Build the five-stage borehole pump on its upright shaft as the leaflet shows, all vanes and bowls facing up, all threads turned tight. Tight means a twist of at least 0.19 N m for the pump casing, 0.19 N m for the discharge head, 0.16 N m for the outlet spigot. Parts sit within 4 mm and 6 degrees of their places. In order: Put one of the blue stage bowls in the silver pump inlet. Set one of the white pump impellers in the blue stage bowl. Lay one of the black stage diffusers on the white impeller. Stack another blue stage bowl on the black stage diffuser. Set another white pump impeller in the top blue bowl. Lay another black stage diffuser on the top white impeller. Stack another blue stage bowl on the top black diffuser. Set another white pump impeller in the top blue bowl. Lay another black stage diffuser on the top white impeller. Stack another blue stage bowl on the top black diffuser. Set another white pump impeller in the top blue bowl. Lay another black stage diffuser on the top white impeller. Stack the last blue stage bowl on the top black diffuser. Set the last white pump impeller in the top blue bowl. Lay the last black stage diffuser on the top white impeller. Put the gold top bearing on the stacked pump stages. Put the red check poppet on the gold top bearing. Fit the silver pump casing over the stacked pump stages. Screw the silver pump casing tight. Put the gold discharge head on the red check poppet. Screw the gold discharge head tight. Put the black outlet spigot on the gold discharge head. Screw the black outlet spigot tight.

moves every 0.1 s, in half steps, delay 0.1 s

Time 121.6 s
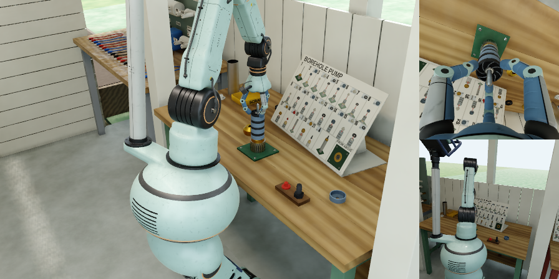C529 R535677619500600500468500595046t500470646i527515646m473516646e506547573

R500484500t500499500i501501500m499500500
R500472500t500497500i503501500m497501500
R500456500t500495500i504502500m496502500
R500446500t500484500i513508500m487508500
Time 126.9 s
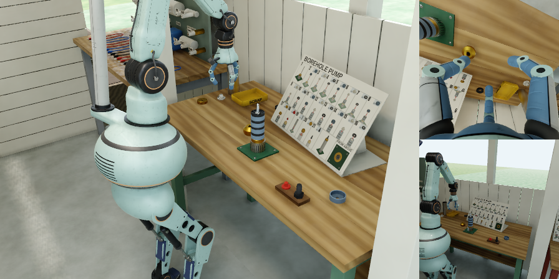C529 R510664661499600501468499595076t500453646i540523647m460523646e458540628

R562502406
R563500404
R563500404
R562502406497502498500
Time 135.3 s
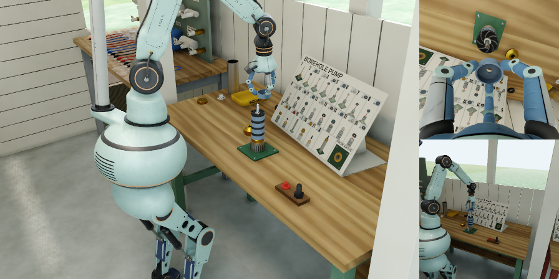C529 R541662627500600500475500597046t500470646i527515646m472517646e473545623

R487504484
R473508466
R466510455
R473506466
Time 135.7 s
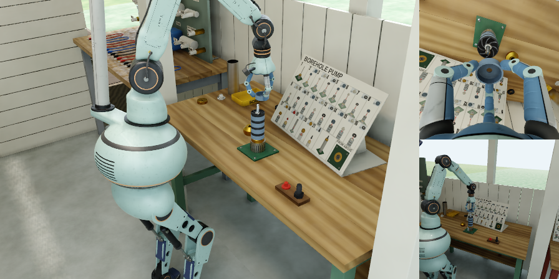C529 R537663622500600500475500597046t500470646i527515646m472517646e471543621

R488504486
R498508496
R500512500
R500512500
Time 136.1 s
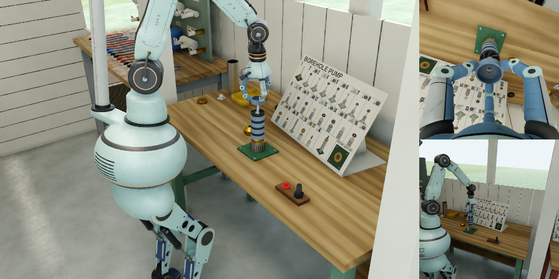C529 R535664619500600500475500597046t500470646i527515646m472517646e470543621

R500514500
R500524500
R500534500
R500532500
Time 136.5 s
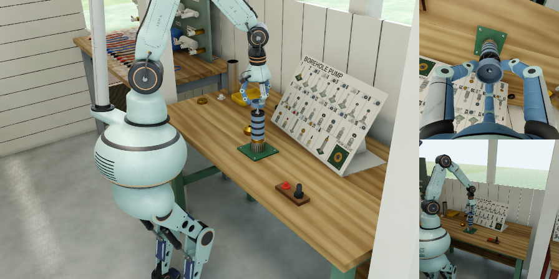C529 R535668619500600500475500597046t500470646i527515646m472517646e473544621

R500524500
R500516500
R500508500
R500504500
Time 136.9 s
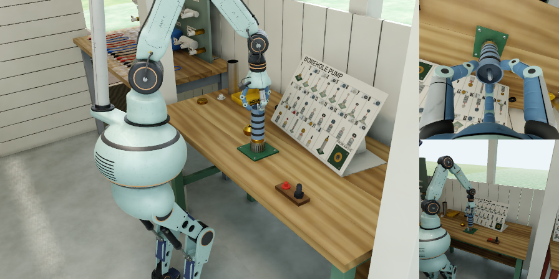C529 R535674619500600500475500597046t500470646i527515646m472517646e477546621

hold
hold
R500498500t500507498i491495497m509495497
R500494500t500502499i497498499m503498499
R500482500t500499500i501501500m499501500
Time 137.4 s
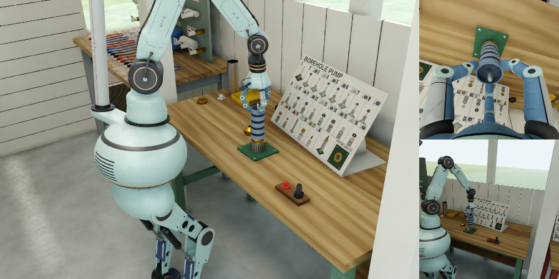C529 R535674619500600500475500597046t500470646i527516646m472517646e477546621

R500470503t500497500i503502500m497502500
R496456515500504500500t500495500i504502500m496502500
R491448534500508500500t500492500i506503500m494503500
R485466564500510500500t500494500i504502500m497501500
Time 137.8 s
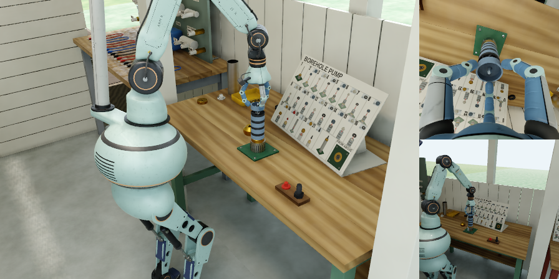C529 R534666621500600500477500597055t500466646i530517647m469519646e470543622

R478492589500512500500
R475512603500512500500
R474522604502512501500
R475530603502514501500
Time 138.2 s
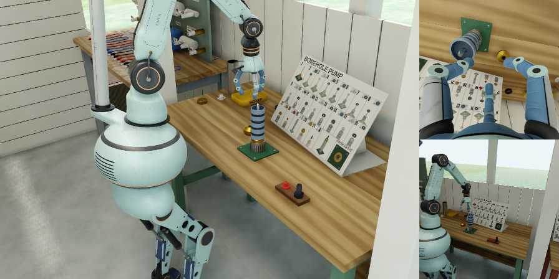C529 R530664637501600499484501599062t500461646i534519647m466520646e467543625

R474534604502514501500
R475534603502512501500
R475534603502512501500
R475536603503512500500
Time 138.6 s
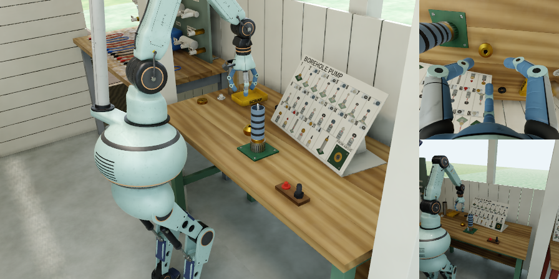C529 R524672662500600499495501600062t500461646i534519647m466520646e472547636

R475536603503514500500
R475536603502514501500
R475534603502512501500
R473534601503512500500
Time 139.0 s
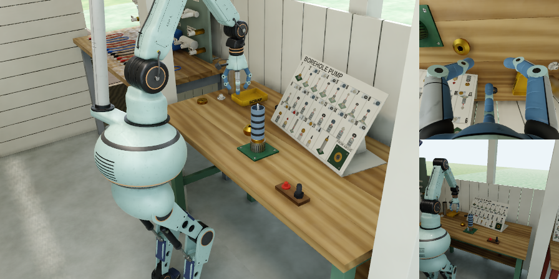C529 R519679684500600499505501600062t500461646i534519647m466520646e475553648

R474536600503512500500
R475536603503512500500
R475536603502514501500
R474536600502514501500
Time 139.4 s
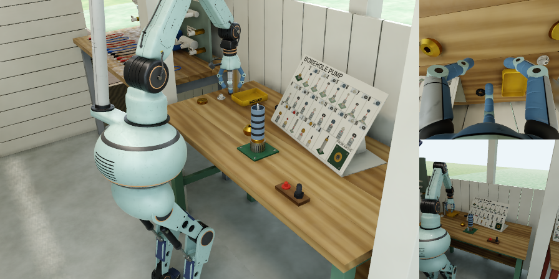C529 R514686704500600499513501599062t500461646i534519647m466520646e476559658

R476534601503512500500
R475534603503512500500
R475536603503512500500
R475536603502512501500
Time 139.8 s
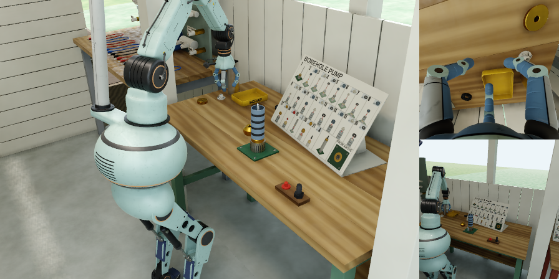C529 R509693726500600499523501597062t500461646i534519647m466520646e476570671

R474534600502512501500
R478530585503514500500
R483524566503512500500
R491514544503510500500
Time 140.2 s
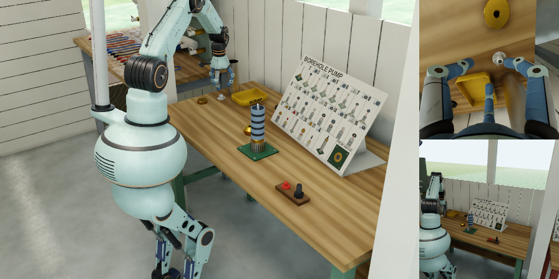C529 R503701748500600499533501594062t500461646i534519647m466520646e474587685

R494508526501508498500
R497504513
hold
hold
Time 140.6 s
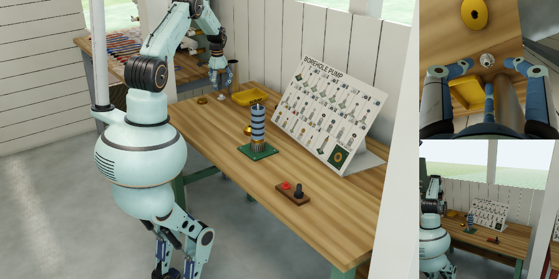C529 R502702753500600500537500593062t500461646i534519647m466520646e474590687

hold
R507500498502494501500
R512500494500488500500
R513502493500486500500
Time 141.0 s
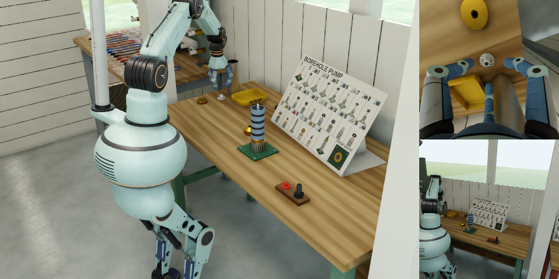C529 R502702753500600500536500593062t500461646i534519647m466520646e474590687

R511502496500486500500
R507500498500490500500
hold
hold
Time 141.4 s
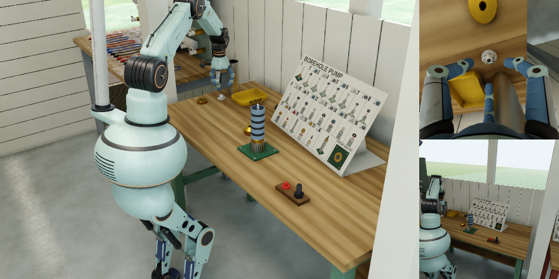C529 R505703752500600500527500596062t500461646i534519647m466520646e475590687

hold
R499514502t500511500i490494500m510494500
R497530500
R497540500t500512500i489494500m510494500
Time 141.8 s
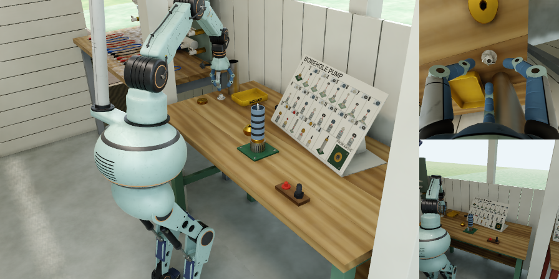C529 R504705752500600500527500596052t500466646i530517647m470517647e475591687

R500540500t500508500m507496500
R500536500t500503499i495497498m504497498
R500528500t500503500i496498500m503498500
R500518500t500501500i499499500
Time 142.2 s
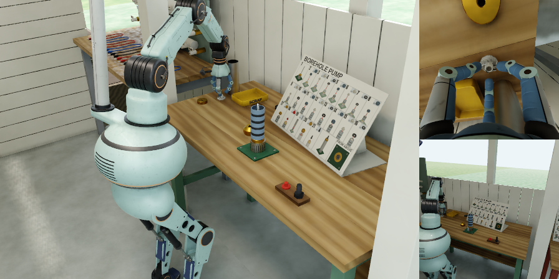C529 R504713752500600500527500596032t500476646i520512646m479512645e476597689

R500510500t500504499i495497499m505497499
Rt500501500i499500500m501500500
Rt500504499i494497498m505498498
R500500500t500501501i500500501m500500501
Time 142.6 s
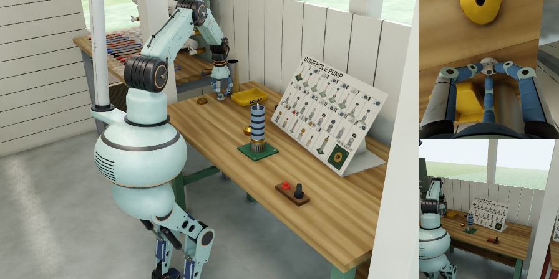C529 R504714752500600500527500596026t500478646i518510646m482511646e476598690

Rt500501499i497498499m503498499
Rt500503501i498499501m501499501
Rm502499501
Ri498499501m502499501
Rt500504500i497498500m503498500
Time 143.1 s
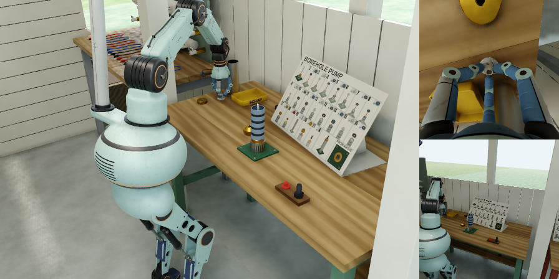C529 R504715752500600500527500596020t500482646i515509646m484509646e476598690

Rt500505500i496498500m504498500
Rt500505500i496498500m504498500
Rt500499500i501500500m504498500
Rt500502499i497498499m502499499
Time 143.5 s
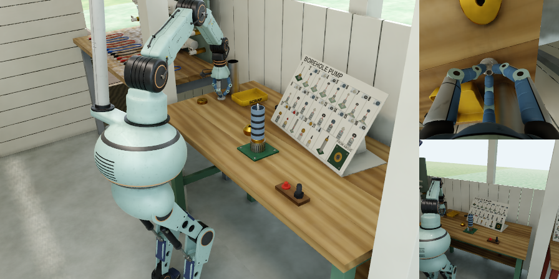C529 R504714752500600500527500596013t500486647i512508647m487508647e476598690

Rt500506497i493495496m506496496
R500496500t500509496i489494494m508495495
R500488500t500507497i492495496m506496497
R500472497m506497497
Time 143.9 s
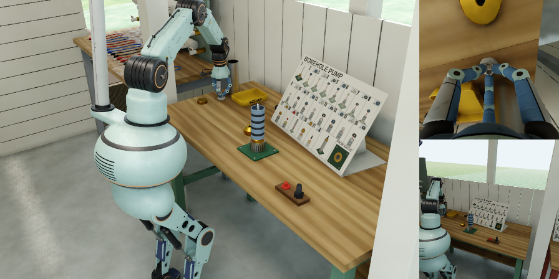C529 R504714752500600500527500596011t500487646i511507646m488507646e476597689

R500456490i493495496
R501440476
R504426460i492495495m507496496
R507418447i491494495
